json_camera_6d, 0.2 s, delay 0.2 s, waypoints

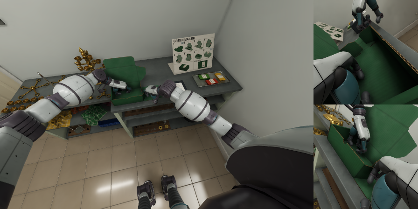R -46 -44 829, -7 50 86, -67 -67 33, 28, tips 24 25 133, 25 91 135, 8 54 93. L -283 -95 904, -2 47 88, -96 24 -15, 21, tips 24 -30 131, 25 -87 132, 8 -55 91. Base. Camera 695, 0 -56 -83
{"right": {"position": [-0.046, -0.044, 0.829], "rotation": [-0.742, 0.551, -0.382, -0.667, -0.666, 0.334], "gripper": 0.028, "thumb": [0.024, 0.025, 0.133], "index": [0.025, 0.091, 0.135], "middle": [0.008, 0.054, 0.093]}, "left": {"position": [-0.283, -0.095, 0.904], "rotation": [0.282, 0.850, -0.445, -0.959, 0.242, -0.145], "gripper": 0.021, "thumb": [0.024, -0.030, 0.131], "index": [0.025, -0.087, 0.132], "middle": [0.008, -0.055, 0.091]}, "base": [0.000, 0.000, 0.000]}

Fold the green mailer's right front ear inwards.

{"right": {"position": [-0.096, -0.057, 0.836], "rotation": [-0.853, 0.434, -0.291, -0.520, -0.755, 0.399], "gripper": 0.020, "thumb": [0.024, 0.029, 0.133], "index": [0.025, 0.086, 0.135], "middle": [0.008, 0.054, 0.093]}, "left": {"position": [-0.284, -0.083, 0.917], "rotation": [0.285, 0.850, -0.443, -0.958, 0.243, -0.150], "gripper": 0.014, "thumb": [0.025, -0.035, 0.132], "index": [0.026, -0.083, 0.133], "middle": [0.009, -0.054, 0.085]}, "base": [0.000, 0.000, 0.001]}
